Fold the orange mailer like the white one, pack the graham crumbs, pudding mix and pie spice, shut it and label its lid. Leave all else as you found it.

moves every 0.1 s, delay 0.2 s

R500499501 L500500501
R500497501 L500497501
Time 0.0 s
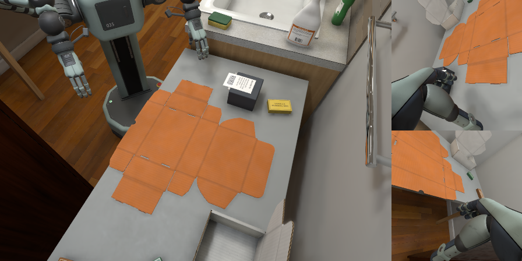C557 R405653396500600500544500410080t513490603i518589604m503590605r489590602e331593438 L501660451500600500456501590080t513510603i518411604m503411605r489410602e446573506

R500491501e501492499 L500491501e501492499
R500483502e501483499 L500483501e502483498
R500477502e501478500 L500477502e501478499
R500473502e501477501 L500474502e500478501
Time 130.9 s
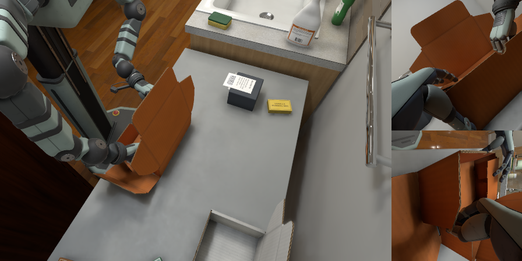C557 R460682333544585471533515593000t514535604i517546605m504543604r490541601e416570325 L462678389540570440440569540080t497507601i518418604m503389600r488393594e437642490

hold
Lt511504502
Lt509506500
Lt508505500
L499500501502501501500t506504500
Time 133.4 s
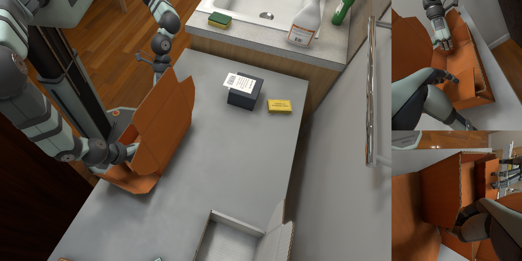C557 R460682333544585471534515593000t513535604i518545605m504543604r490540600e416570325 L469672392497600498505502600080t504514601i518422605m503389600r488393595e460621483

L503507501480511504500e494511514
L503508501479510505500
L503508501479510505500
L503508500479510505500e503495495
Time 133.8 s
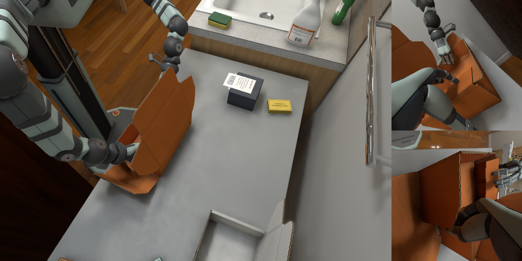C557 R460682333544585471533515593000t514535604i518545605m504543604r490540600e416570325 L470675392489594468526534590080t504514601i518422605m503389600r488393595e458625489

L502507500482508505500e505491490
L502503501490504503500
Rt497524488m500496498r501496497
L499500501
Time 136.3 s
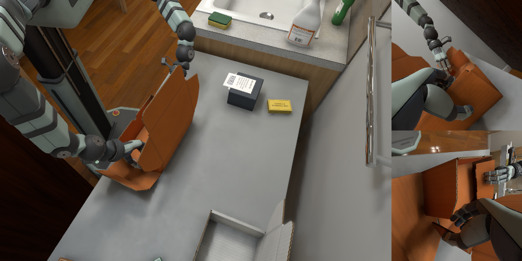C557 R457675334544585471533515593023t512521605i518557605m503557605r489557602e414561326 L472678394484593466538538584040t513484604i518432605m503430605r489425602e463617486

R492474510 L498502499505500497500t500497500i500506500m500503500r500501500
R498481513505504500500 L498502499505500498500t500496499i499506499m500503500r500501500
R503487516510509501500 L498502499506500498500t500495499r500501500
R507492518512512501500 L498503499506500497500r500501500
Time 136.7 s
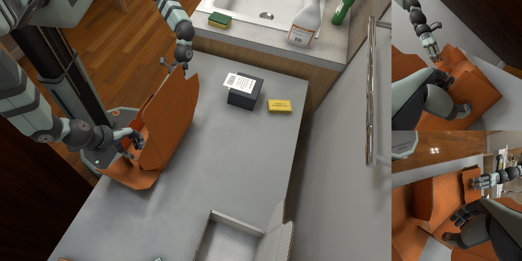C557 R453662339543586472536512593023t512521605i518557605m503557605r489557602e413551329 L472679393488596474539528587034t513482604i518437605m503434605r489427602e464615484

R510494520512512501500 L498503499505500497500i500504500r500501500
R511496520512511501500 L498503499505500498500t501493499m500501500r500502500
R510496521513512501500 L498504499505500498500t501492499i500504500
R510496521513512500500 L498504499506500497500
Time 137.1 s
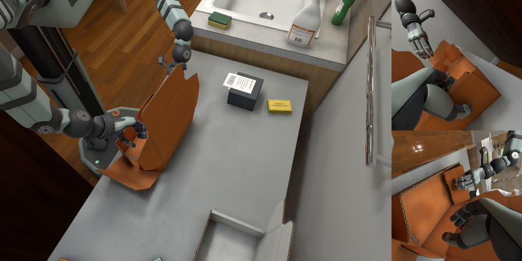C557 R457660346538590480550498587023t512521605i518557605m503557605r489557602e411551328 L472679393491598481540521589033t513482604i517438605m503435605r490428602e464613481

R511495520512511500500 L498505500506500497500t500490498i500506499m500501499r500502500
R510495520512511501500 L498507499505501497500t500489498i500507499m500502500
R510495520512511501500e492511494 L498509499505502498500t500487497m500502500r500502500
R506497513508508500500e494509495 L497512499506502498500
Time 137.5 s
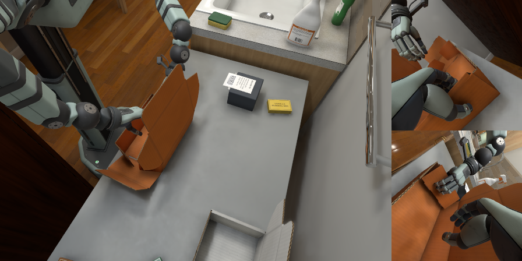C557 R461658356534594492564483575023t512521605i518557605m503557605r489557602e410555326 L472679393495599488541513590032t513482604i518438605m503436605r490430602e464611478

R502499504e500504499 L497515499506502497500t501486497i500508499m500502500r500502500
Re501501500 L498517500506503498500t501484497i500509499r500502500
L498517500506503498500t501482496i500510498m500503499r500503500
L498515501t501480495r500503500
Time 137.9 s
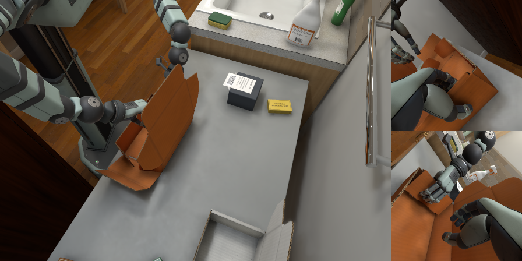C557 R463658360533594497571477566023t512521605i518557605m503557605r489557602e408557325 L472682392498600496545504589034t513484604i518439605m503437605r490432602e463608471

hold
Lt501476495i499511499r500503500
Lt501475494i499512498m500503500r500503500
hold
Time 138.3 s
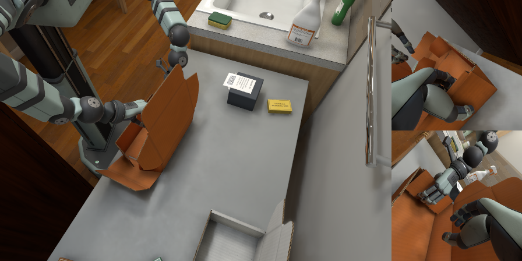C557 R463658360533594497571477567023t512521605i518557605m503557605r489557602e408557325 L472682392499600499546502589035t514486604i518439604m503437604r490435602e462607468

Lt501473493i500513498m500504500r500503500
Li500514497r500503499
Lt501471492r500504499
Lt501470491i499515497m500505499
L498512503
Lt502468490i499516496r500503500
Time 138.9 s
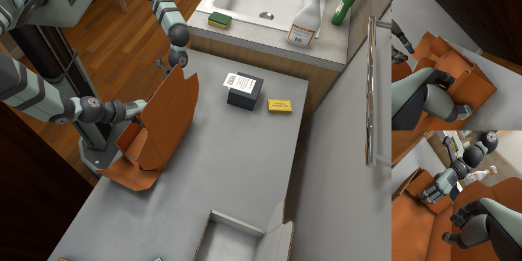C557 R463658360533594497571477567023t512521605i518557605m503557605r489557602e408557325 L472682392499600499546501589034t514485604i518439604m503437604r490440601e462607468

R501501499
hold
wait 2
R510501511500497500500t500505499i500498500m500497500r500497500
R520502521500495500500t500507499i500496500m500495500r500495500
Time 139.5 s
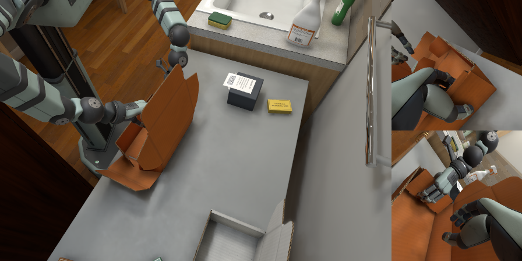C557 R463658360533594497571477567023t512521605i518557605m503557605r489557602e408557325 L472682392499600499546501589034t514485604i517439604m503438604r489440602e462607468

R523503524499494500500t500506500i500496500r500495500
R523502525499494500500i500496500m500495500r500495500
R522502525500494500500t500503500i500496500m500495500r500495500
R522503524500494500500t500504500i500496500m500495500r500495500
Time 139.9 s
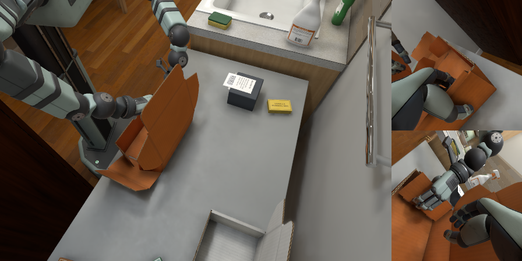C557 R473659370534594499565477573012t513528605i518553605m503552605r489552602e418560328 L472682392499600499546501589034t514485604i517439604m503438604r489440602e462607468

R522505524499495500500t500505500i500495500m500495500r500495500
R521508523499496500500t500504500i500495500m500495500r500495500
R519512522t500505500i500495500m500495500r500495500
R516515520t500505500i500495500
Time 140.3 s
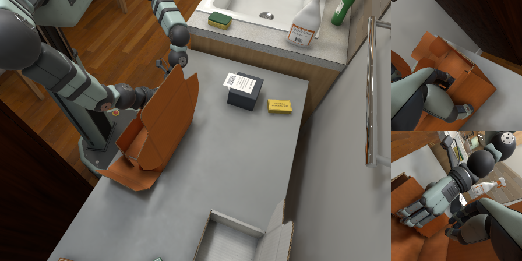C557 R481661380533594501559478577003t513532605i518548605m503546605r489546602e430562334 L472682392499600499546501589034t514485604i517439604m503438604r489440602e462607468

R510514512t500504498i499498499m500499499
R503511504t501514495i499492497m501495498
R500508499t503524488i498486493m501492496
R499508499t502516493i499490496m501495498
